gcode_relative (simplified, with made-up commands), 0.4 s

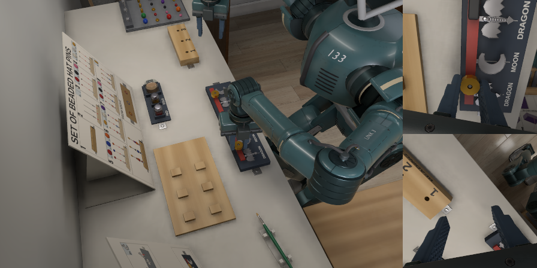R 347 -315 132, 1 0 -100, -89 46 -1, 60. L 381 99 44, 1 0 -100, -99 15 -1, 25. Base. Camera 612 661 843, -14 -61 -78, -97 25 -3

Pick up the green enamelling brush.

T2 G91 G1 X0.0 Y0.0 Z0.0 A0.2 B0.0 C-40.4 S20.9
